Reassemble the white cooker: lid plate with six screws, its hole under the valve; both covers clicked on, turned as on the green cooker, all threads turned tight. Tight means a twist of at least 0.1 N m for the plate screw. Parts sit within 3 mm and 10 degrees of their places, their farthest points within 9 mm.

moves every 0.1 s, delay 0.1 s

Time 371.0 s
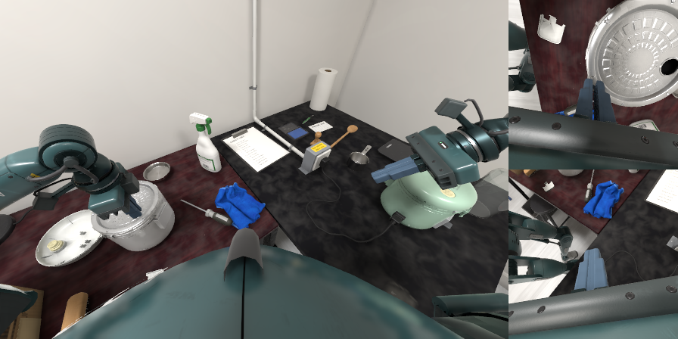C547 R563572313430571510514501599000e630536239 L422598307499600501457499590004e367559258 E498547

hold
hold
hold
L498506499
L497511498
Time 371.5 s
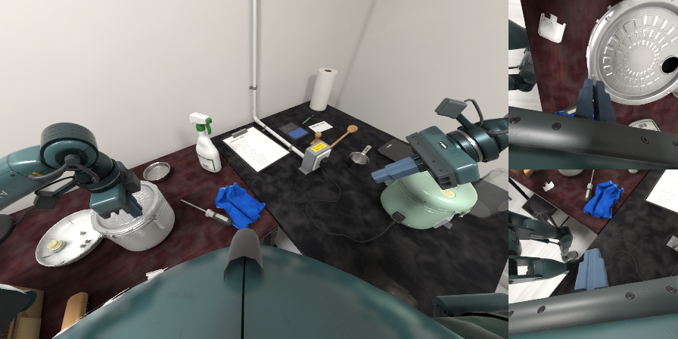C547 R563572313430571510514501599000e630536239 L422598307499600500457499590004e367559259 E498547

L498511498
L499508499
L500504500
L500502500
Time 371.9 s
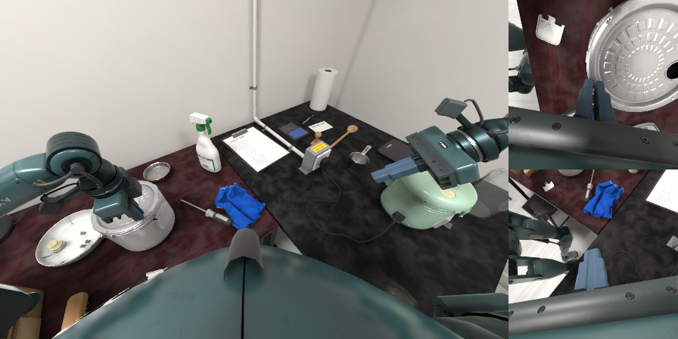C547 R563572313430571510514501599000e630536239 L421602307499600501457499590004e366559257 E498547

hold
hold
L499500500
L499501499
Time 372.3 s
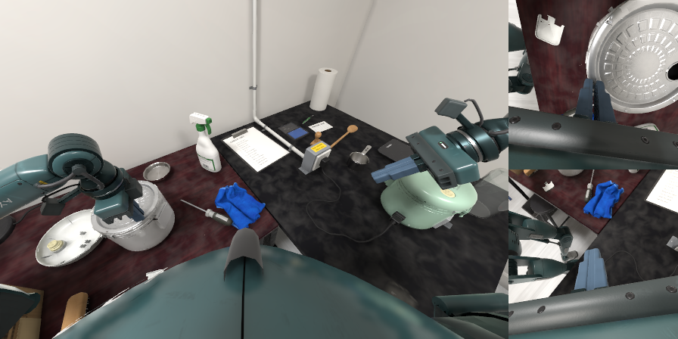C547 R563572313430571510514501599000e630536239 L421602307499600500457499590004e366559257 E498547

hold
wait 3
L499501500
hold
hold
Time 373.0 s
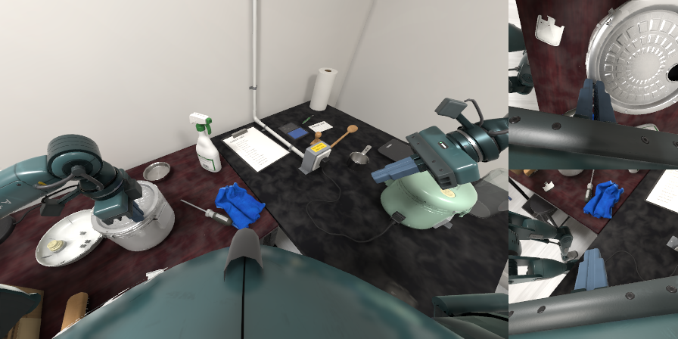C547 R563572313430571510514501599000e630536239 L421603306499600500457499590004e366559256 E498547

hold
L500501500
L500502500
L500504500
L501504501
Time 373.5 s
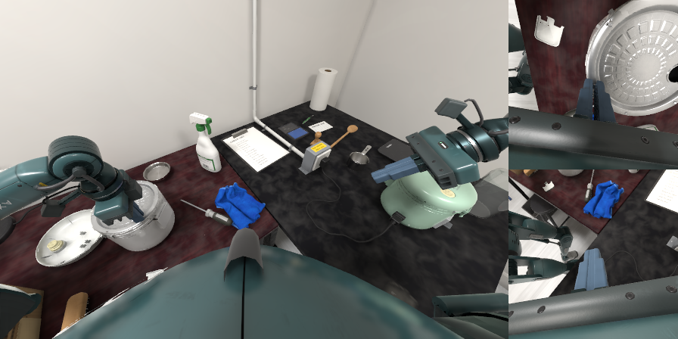C547 R563572313430571510514501599000e630536239 L421603306500600500457499590004e366559256 E498547

L501503500
L500500500
hold
hold
hold
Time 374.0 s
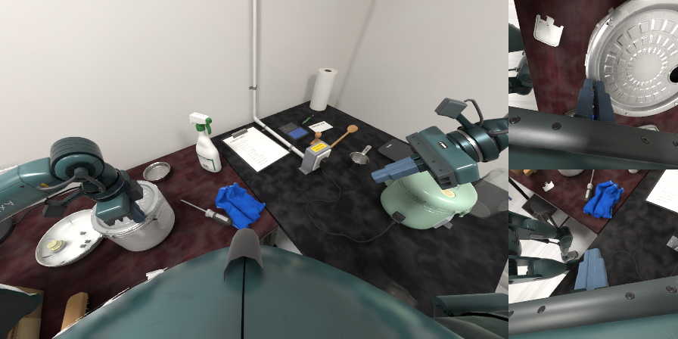C547 R563572313430571510514501599000e630536239 L421604306499600500457499590004e366559256 E498547

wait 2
L500500500500523500500
L500500501499546500500
L500500501499555501500
L500500501500555501500
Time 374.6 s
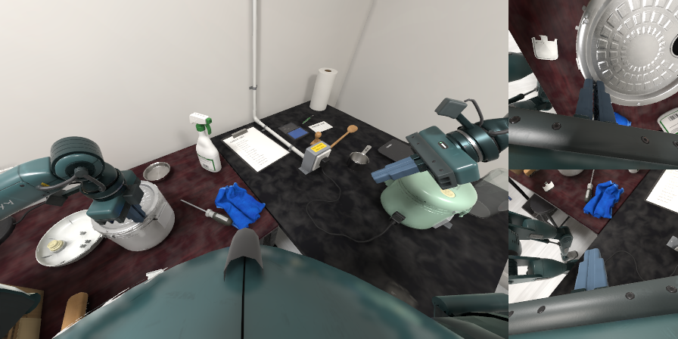C547 R563571313430571510514501599000e630536239 L421604307500600500500500600004e366559256 E498547

L500500500500555500500
L500500501499556500500
L501500501499556501500
L501500500499555501500
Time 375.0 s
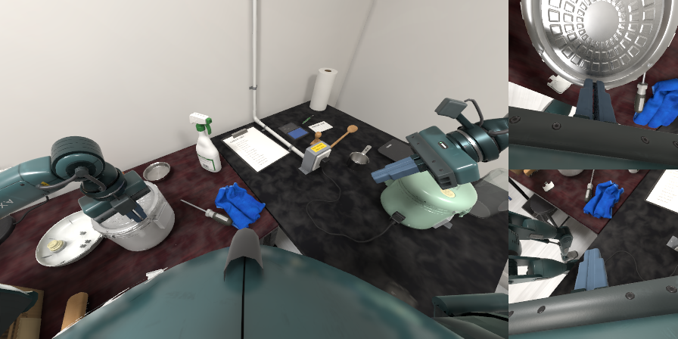C547 R563571313430571510514501599000e630536239 L421604307500600500574500568004e366558257 E498547

L501500500499556500500
L500500500500556500500
L500500500500556500500
L501500500499555500500
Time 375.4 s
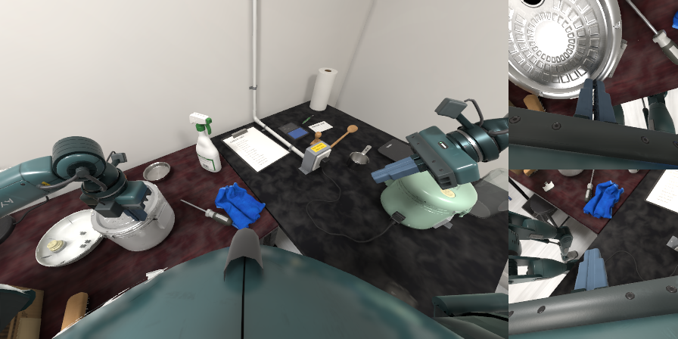C547 R563572313430571510514501599000e630536239 L421604307499600501600501490004e366557257 E498547

L501500500499556500500
L501501500499556501500
L501500499500556501500
L501500500500555500490
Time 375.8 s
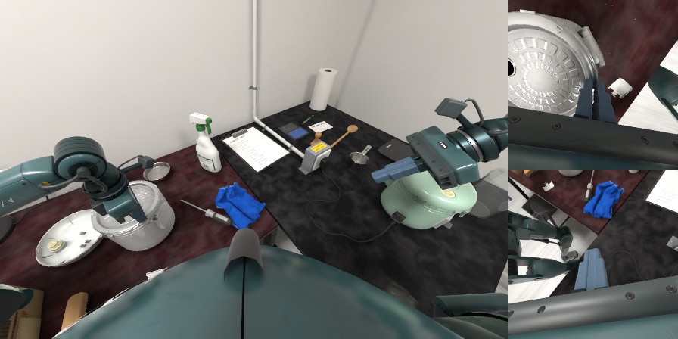C547 R563571313430571510514501599000e630536239 L422604307499600500560501420005e366556258 E498547

L500500500499556500500
L500500499499556500500
L499500500499556501500
L499500500499555501500
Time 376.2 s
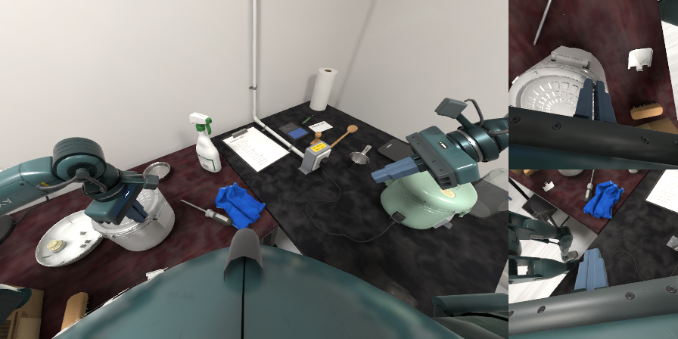C547 R563572313430571510514501599000e630536239 L422604307500600500480500402004e365555257 E498547

L499500500499555500500
L499500500499556500500
L499500500500556501500
L499500500500556501500
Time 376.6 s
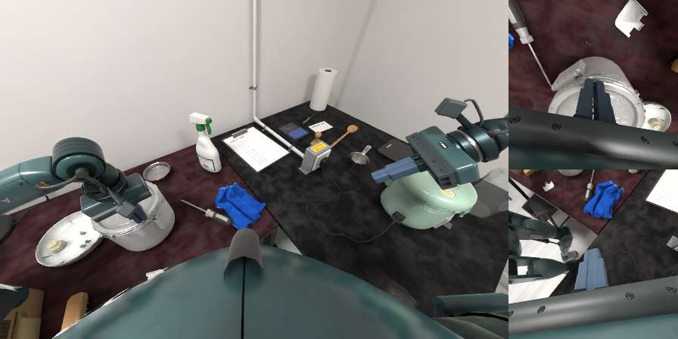C547 R563572313430571510514501599000e630536239 L422604306500600500415500448004e365554257 E498547

L499500500499556501500
L499500500499556501500
L499500500499556500500
L499500500499552500500
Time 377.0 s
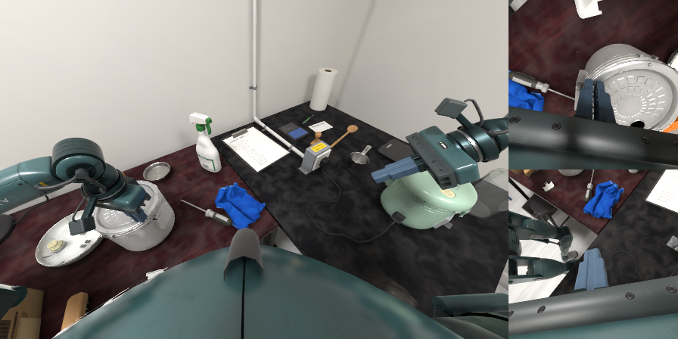C547 R563572313430571510514501599000e630536239 L421604306500600500404499529004e365554257 E498547

L499499500500532501500
L499498500500512501500
hold
hold
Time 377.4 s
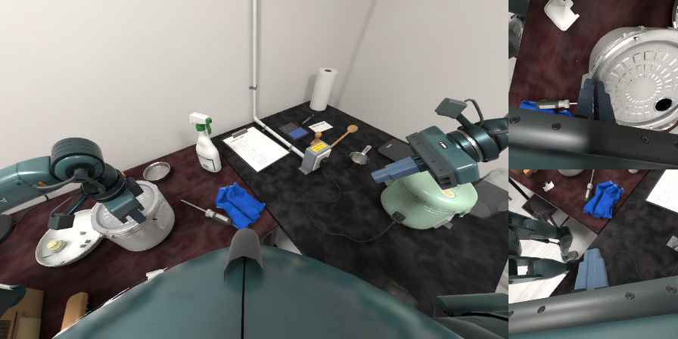C547 R563571313430571510514501599000e630536239 L421604306499600500423500564004e365553257 E498547

hold
hold
hold
L500500500
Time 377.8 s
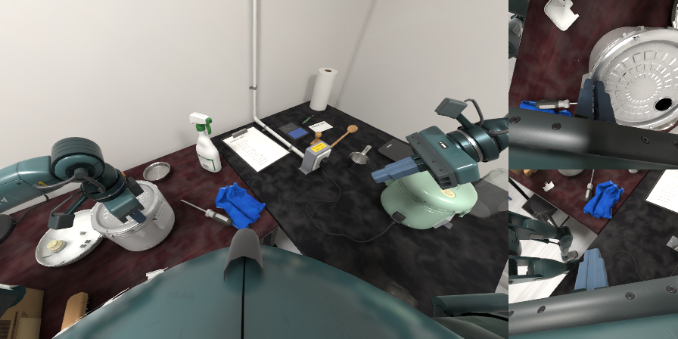C547 R563571313430571510514501599000e630536239 L421604306499600500423499564004e365553257 E498547

hold
hold
hold
L499499500500500500510
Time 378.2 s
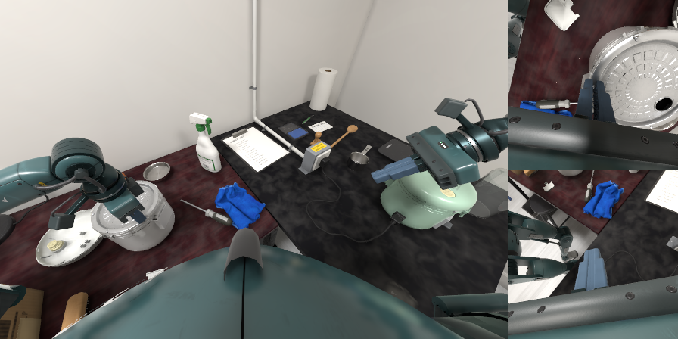C547 R563571313430571510514501599000e630536239 L421604306499600500423499564004e365553257 E498547

L499499500500500500508
L500500500
hold
L501500500500491500500
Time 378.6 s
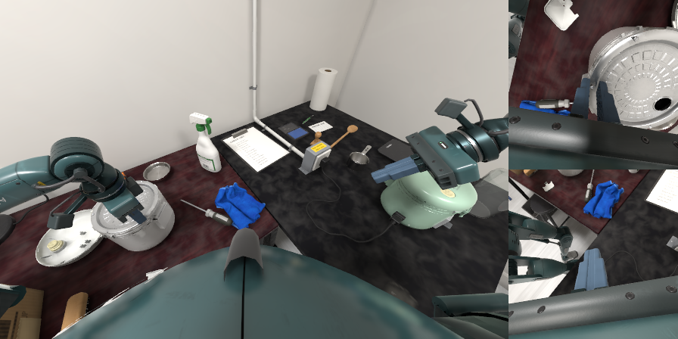C547 R563572313430571510514501599000e630536239 L421604306499600500423499564012e365553257 E498547

L501499500501470500500
L501499500501452499500
L500500500501446499500
L500500500500445499500
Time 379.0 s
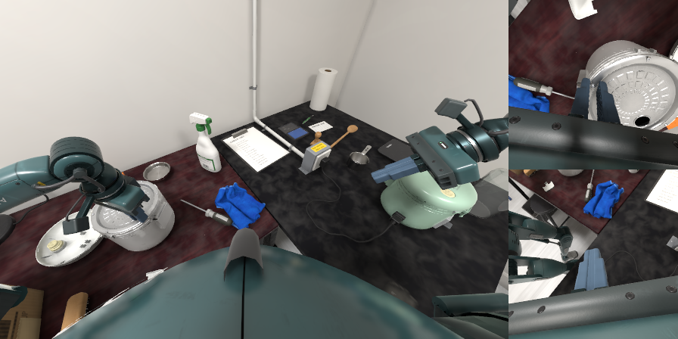C547 R563572313430571510514501599000e630536239 L421604306500600501402500518012e365553257 E498547

L500500500500444500500
L500500500501444500500
L500500500501445500500
L500500500501444499500
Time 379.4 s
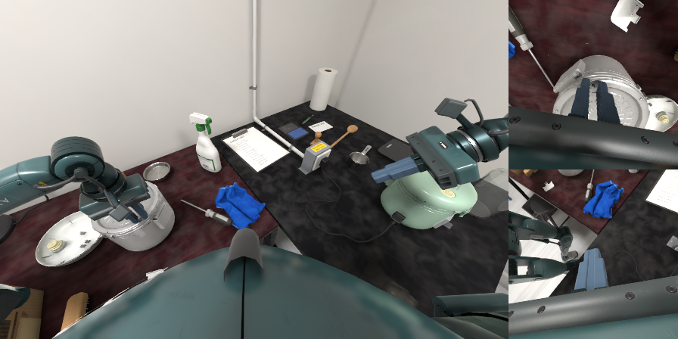C547 R563572313430571510514501599000e630536239 L421604306499600501421500439012e365555257 E498547

L500500500501445499500
L500500500501444499500
L500500500500445499500
L500500500500444500500
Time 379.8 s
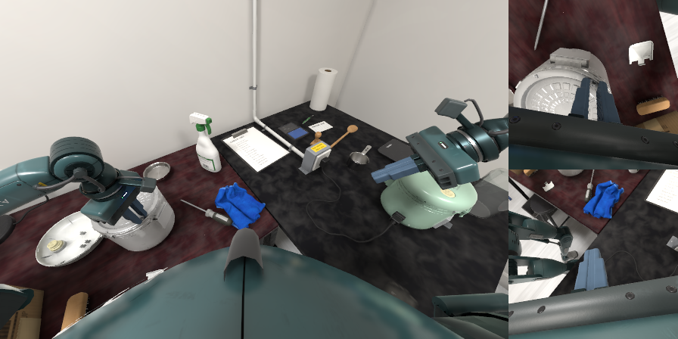C547 R563572313430571510514501599000e630536239 L421604306500600501491501400012e365556257 E498547

L500500500501444500500
L500500500501444500500e498497499
L500500499501444499500
L500500500501445499500
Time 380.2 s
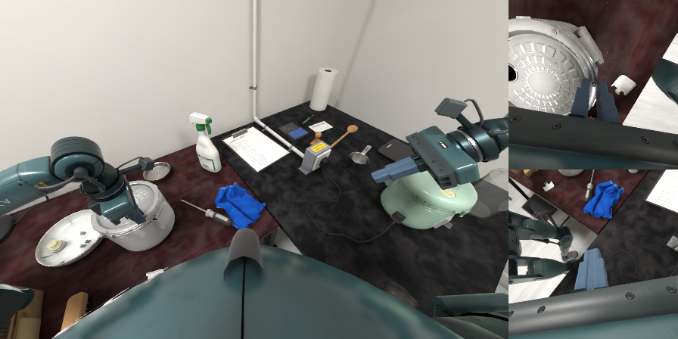C547 R563571313430571510514501599000e630536239 L421604306499600500568501427012e365556257 E498547

L500500500500445500500
L500500500500445500500
L500500500501444500500
L500500500501444500500
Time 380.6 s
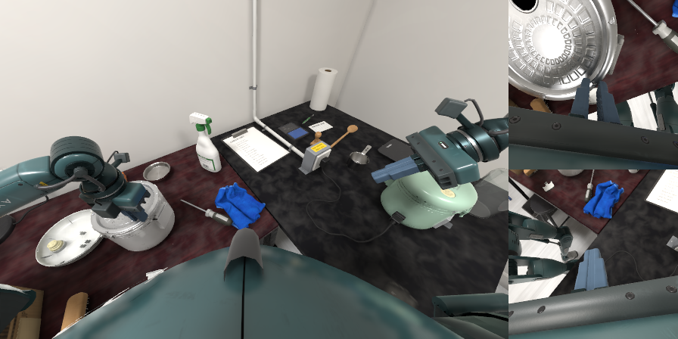C547 R563571313430571510514501599000e630536239 L421604306499600500600501501012e366557257 E498547

L500499500501444499500
L500500500501444499500
L500500500501444500500
L500500500500445500500
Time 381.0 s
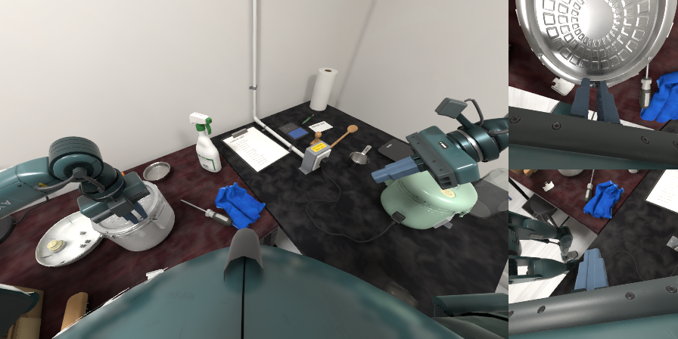C547 R563571313430571510514501599000e630536239 L421604306500600501566500575012e366558256 E498547

L500500500500445499500
L500500500501445500500
L500500500501445500500
L500500500501453499500
